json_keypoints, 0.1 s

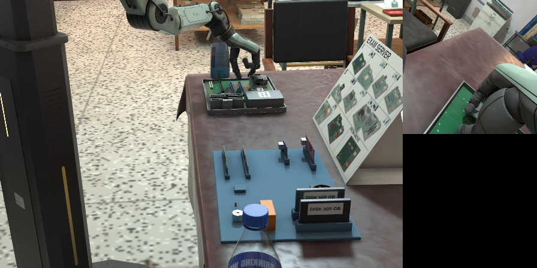R 750 64 819, 3 -2 -100, 82 -57 3, 11, tips 19 32 149, 21 73 149, 8 52 89, -13 48 80. Base. Camera -670 -1157 1398, 64 66 -40, 71 -70 -2
{"arm": {"points": [746.8, 66.2, 939.3, 737.1, 73.1, 818.8, 762.8, 55.2, 819.8], "thumb": [19.1, 32.0, 148.7], "index": [21.4, 72.6, 148.7], "middle": [8.2, 52.3, 89.1], "ring": [-13.3, 48.0, 79.7]}, "base": [0.0, 0.0, 0.000]}

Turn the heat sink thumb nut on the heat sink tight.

{"arm": {"points": [763.9, 56.7, 938.1, 752.4, 64.7, 817.7, 780.6, 45.2, 818.6], "thumb": [19.2, 32.1, 148.7], "index": [20.4, 79.6, 149.7], "middle": [8.2, 51.8, 88.4], "ring": [-13.3, 47.9, 79.8]}, "base": [0.5, 0.0, 0.001]}
